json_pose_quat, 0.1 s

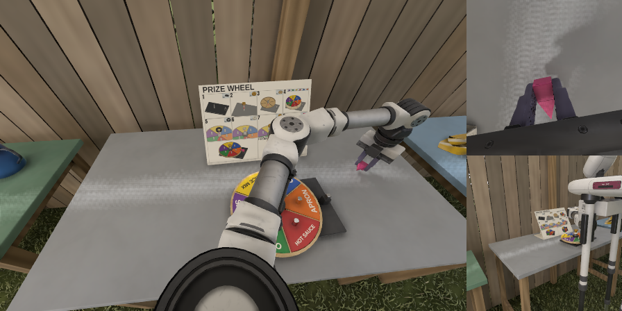R 622 -522 52, 1 1 -100, -86 -51 -2, 23. Base. Camera 249 -7 549, 68 -6 -73, -9 -100 0
{"arm": {"position": [0.622, -0.522, 0.052], "rotation": [0.006, -0.868, 0.497, -0.005], "gripper": 0.023}, "base": [0.000, 0.000, 0.000]}

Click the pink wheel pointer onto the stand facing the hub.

{"arm": {"position": [0.597, -0.479, 0.079], "rotation": [0.004, -0.843, 0.539, -0.001], "gripper": 0.011}}
